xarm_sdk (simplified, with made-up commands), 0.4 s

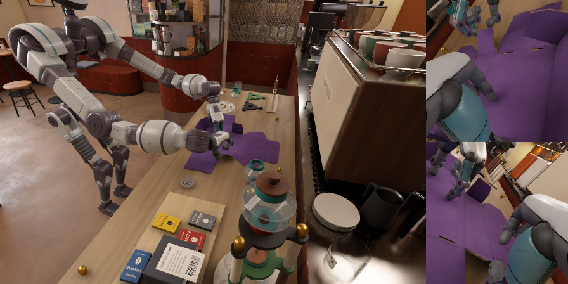R 966 -164 51, 28 29 -92, 27 89 36, 17, tips 26 33 131, 25 87 135, 8 54 93. L 858 33 23, 1 0 -100, -64 77 -1, 43, tips 21 -14 153, 21 -102 155, 8 -54 91. Base. Camera 1145 -990 693, -23 79 -57, 96 29 1
right.set_servo_cartesian([965.9, -164.2, 50.5, 158.6, 9.6, 159.1])
right.set_gripper_position(124)
right.move_thumb(25.7, 33.2, 130.8)
right.move_index(25.0, 87.5, 134.9)
right.move_middle(8.5, 54.5, 93.0)
left.set_servo_cartesian([857.8, 33.3, 22.7, -179.5, 0.7, -140.0])
left.set_gripper_position(310)
left.move_thumb(20.6, -14.2, 152.8)
left.move_index(20.9, -101.6, 154.6)
left.move_middle(8.4, -54.3, 91.3)
base.move(0.0, 0.0, 0.0)

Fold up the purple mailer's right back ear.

right.set_servo_cartesian([969.7, -144.1, 56.2, 158.5, 9.3, 158.9])
right.set_gripper_position(118)
right.move_thumb(26.5, 33.4, 133.5)
right.move_index(24.9, 87.6, 135.0)
right.move_middle(8.5, 54.2, 93.5)
left.set_servo_cartesian([856.4, 35.5, -5.4, -180.1, 0.3, -140.2])
left.set_gripper_position(335)
left.move_thumb(21.5, -11.5, 153.3)
left.move_index(21.8, -104.0, 155.1)
left.move_middle(8.4, -54.3, 91.5)
